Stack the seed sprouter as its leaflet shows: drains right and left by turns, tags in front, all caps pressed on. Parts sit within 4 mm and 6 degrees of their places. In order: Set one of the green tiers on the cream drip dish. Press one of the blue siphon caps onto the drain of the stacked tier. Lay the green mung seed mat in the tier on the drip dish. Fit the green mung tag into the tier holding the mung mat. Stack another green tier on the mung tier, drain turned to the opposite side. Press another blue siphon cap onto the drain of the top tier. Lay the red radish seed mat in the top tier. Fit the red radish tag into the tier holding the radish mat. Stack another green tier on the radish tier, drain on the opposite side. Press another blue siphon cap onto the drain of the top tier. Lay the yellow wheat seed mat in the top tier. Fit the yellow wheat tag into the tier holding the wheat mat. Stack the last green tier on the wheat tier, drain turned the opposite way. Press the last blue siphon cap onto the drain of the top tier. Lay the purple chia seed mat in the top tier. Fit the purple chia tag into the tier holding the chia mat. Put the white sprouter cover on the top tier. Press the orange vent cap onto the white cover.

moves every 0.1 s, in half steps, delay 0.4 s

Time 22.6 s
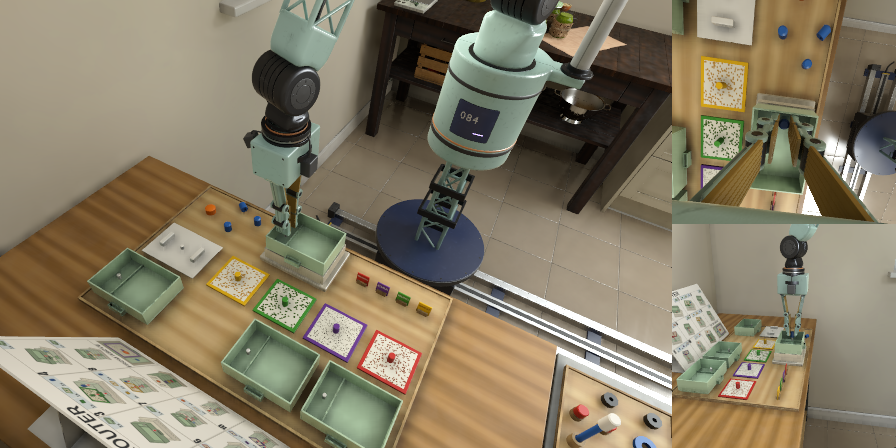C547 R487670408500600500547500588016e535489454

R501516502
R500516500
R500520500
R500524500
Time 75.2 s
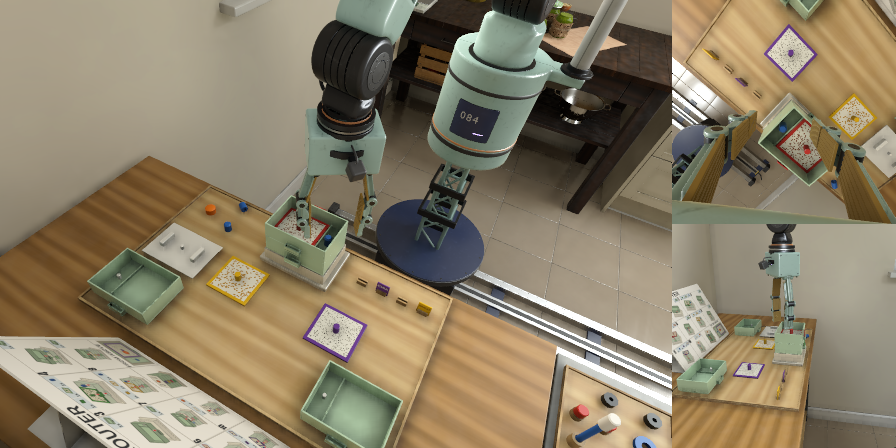C547 R512650385501600501401501484098e558476446

R519534373494456502500
R520536375494456502500
R521536373494458500500
R518534378494458500500
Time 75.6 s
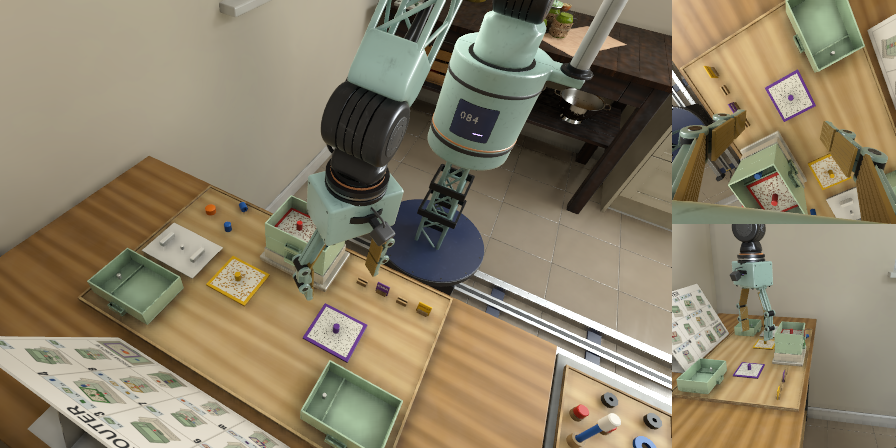C547 R516657359501600503411502454124e561492430

R516534391494462502500
R513536413492468503500
R508540447492476503500
R501540477494484500500
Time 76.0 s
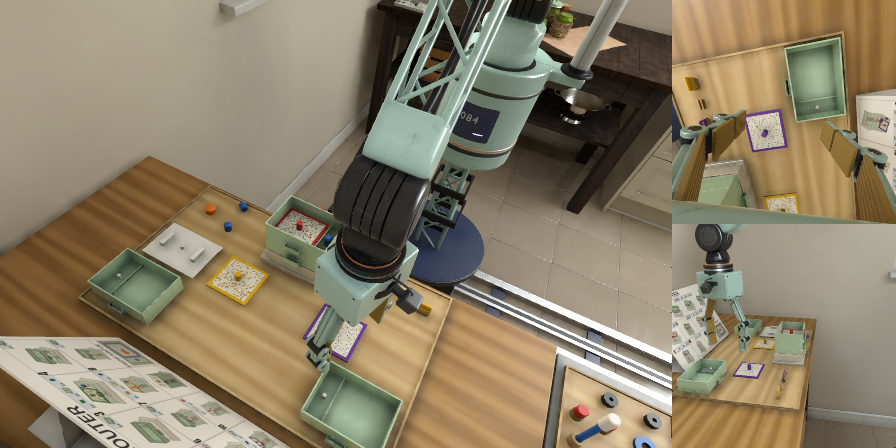C547 R520663333501600503431503428124e565511415

R497530492
hold
R500498500496500501500
hold
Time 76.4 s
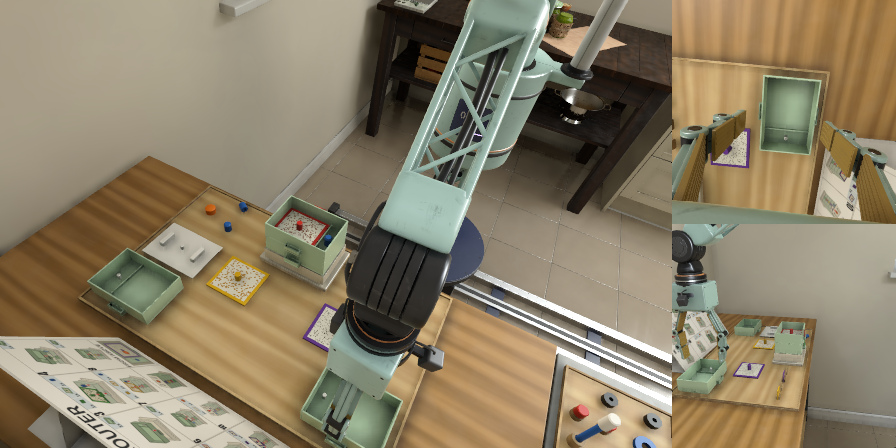C547 R523670314500600502450502413124e568529406

R500502500
R499512498
R497522499
R498530501
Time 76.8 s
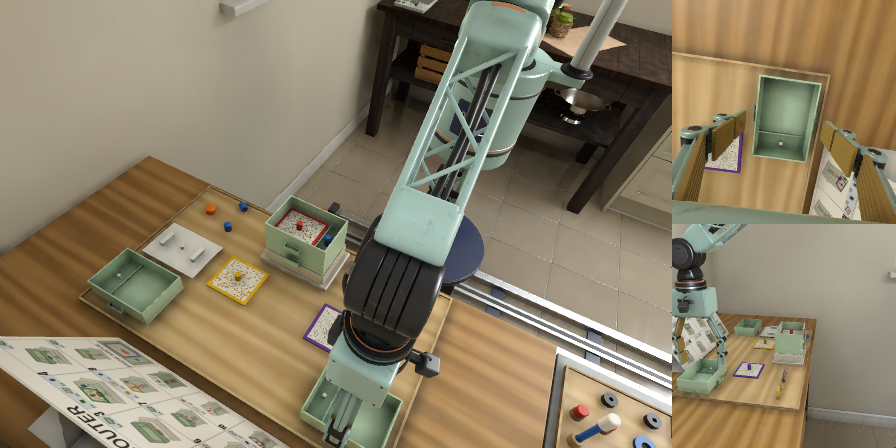C547 R523674314500600501453501412124e567531405

R498530501498500501500
R500530500
R500526500
R500516500
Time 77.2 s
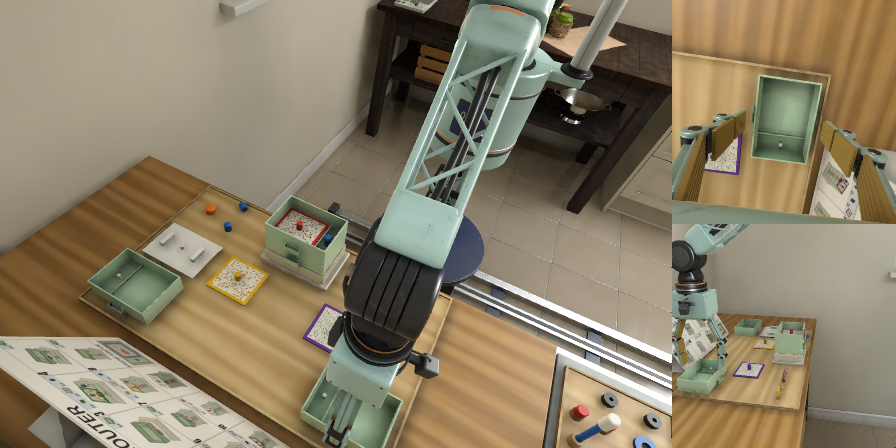C547 R523676313500600500453500412124e567532405

hold
hold
R500500500500500500473
hold
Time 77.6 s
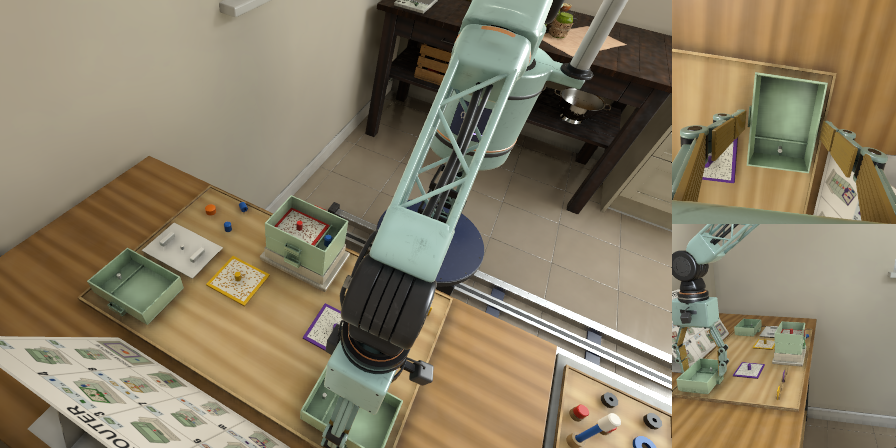C547 R523683314500600500453500412124e566536404

hold
hold
hold
hold
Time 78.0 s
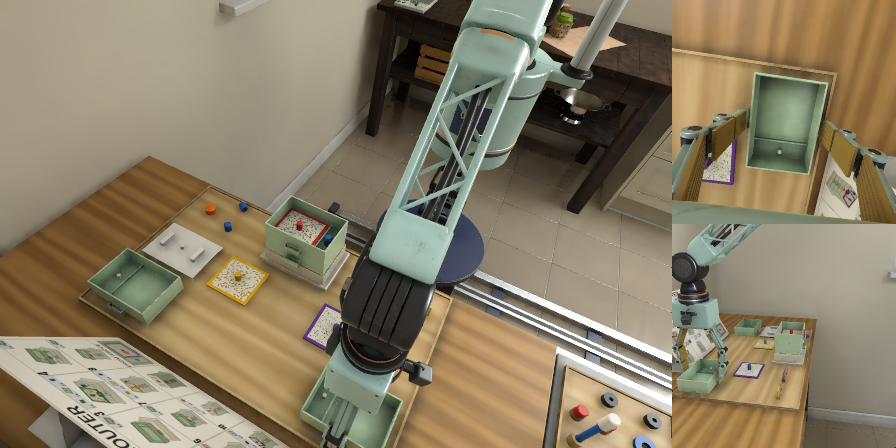C547 R523683313500600500453500412122e566536404

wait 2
R500480500
R499458503
R496428514
R492416532
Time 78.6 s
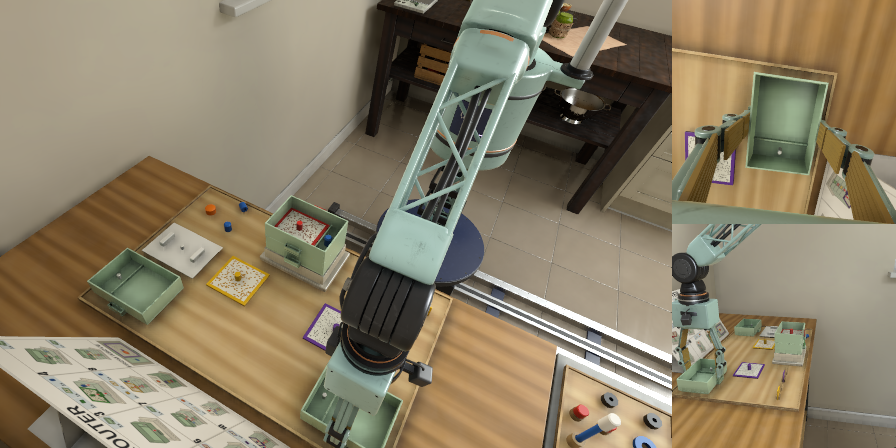C547 R523683313500600500453500412104e566536404

R484412558
R477422584
R472442600
R471454609
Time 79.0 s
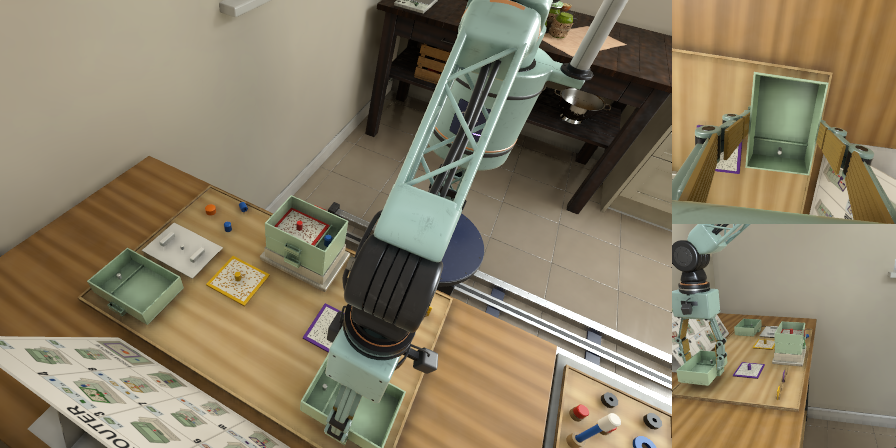C547 R523675315500600499453499412104e567529406

R470460613506502498500
R468462614
R468462614
R467464615
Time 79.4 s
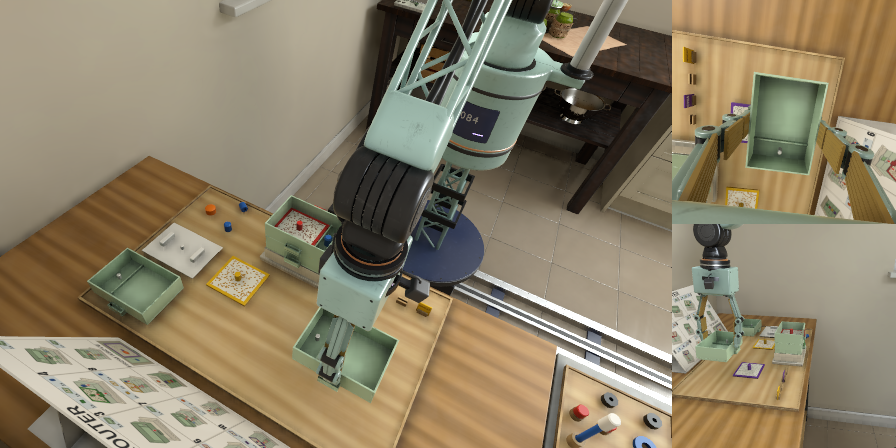C547 R517658333499600497453497412104e565507417

R468462614
R468462612
R468462614
R468464612
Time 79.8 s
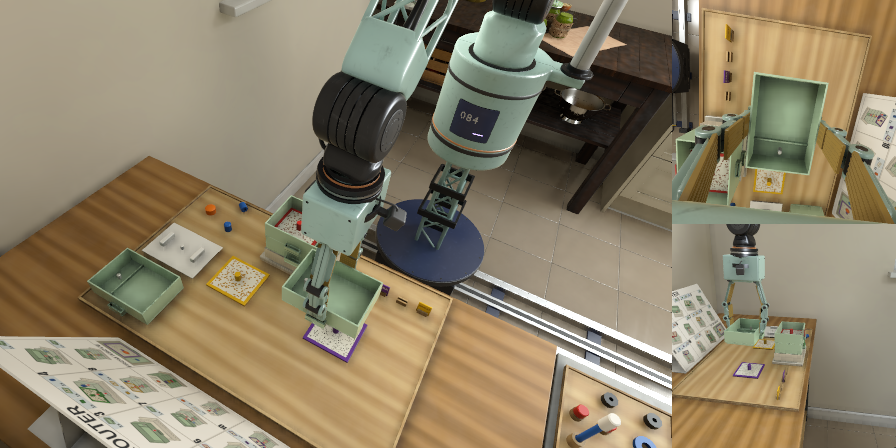C547 R511650357499600498452498412104e561490432

R470468607
R472476598
R478502579
R484528554
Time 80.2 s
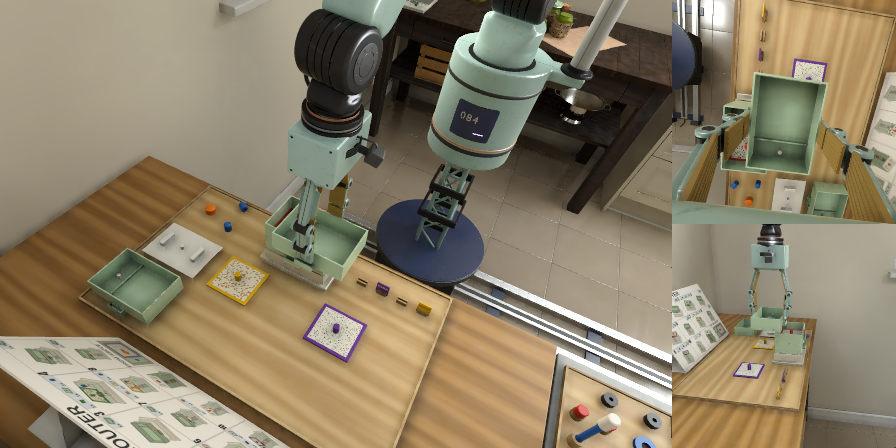C547 R504642381499600498452498412104e557476447

R492548526
R497546511
R499526503
hold
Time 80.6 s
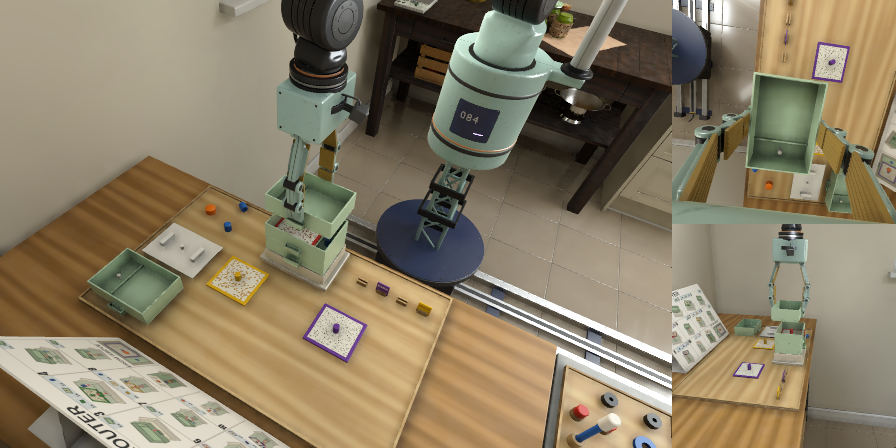C547 R499638399500600498452498412104e554468459

R500500500
hold
hold
hold
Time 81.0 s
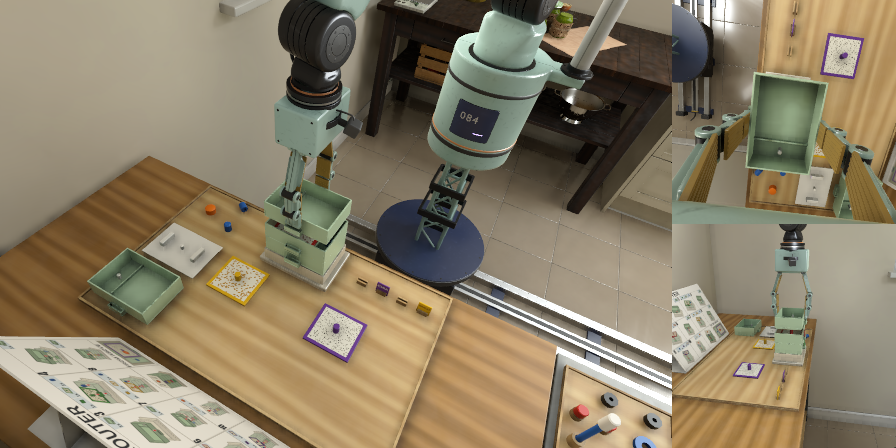C547 R498647402500600500453500412104e550472457

R500508500
R498516501
R498520501
R500518500
R500514500
